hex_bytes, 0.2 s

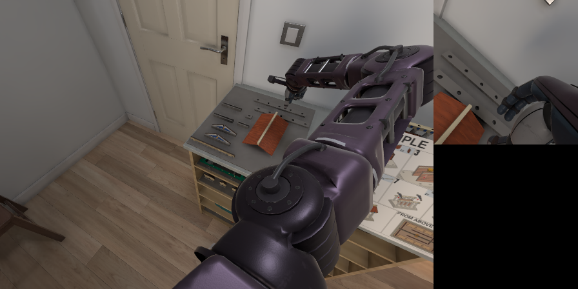R 276 466 597, 0 100 -1, 48 1 87, 27, tips 13 20 105, 20 60 106, 6 59 106, -8 34 55, -18 33 50. Base. Head -56 50. Camera 615, 0 77 64, 100 0 0

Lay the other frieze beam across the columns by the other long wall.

800800800800800800A928008008008008008008008008008008008008008008008038CB8C1800800
